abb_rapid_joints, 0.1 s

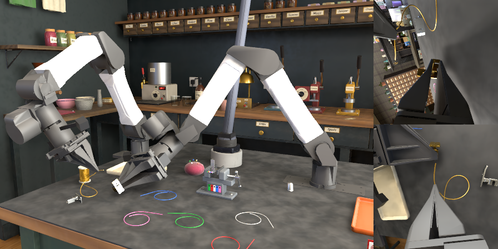R joints -2 29 91 79 66 90, 383 -200 924, -29 41 -87, 95 -2 -33, 0. L joints 66 34 113 -19 138 102, 367 -142 879, 89 -17 -42, -33 38 -86, 10. Camera 975 381 1179, -87 -47 -18, -47 88 0
T_ROB_R: MoveAbsJ [-1.6,29.0,91.2,78.9,66.3,89.9], vmax, fine, tool0;
T_ROB_R: g_MoveTo 0.0;
T_ROB_L: MoveAbsJ [65.7,34.5,113.0,-19.1,138.1,102.5], vmax, fine, tool0;
T_ROB_L: g_MoveTo 10.4;

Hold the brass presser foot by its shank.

T_ROB_R: MoveAbsJ [-1.2,29.2,91.2,78.8,66.6,89.9], vmax, fine, tool0;
T_ROB_L: MoveAbsJ [65.9,36.0,113.5,-26.3,140.1,99.9], vmax, fine, tool0;
T_ROB_L: g_MoveTo 0.4;
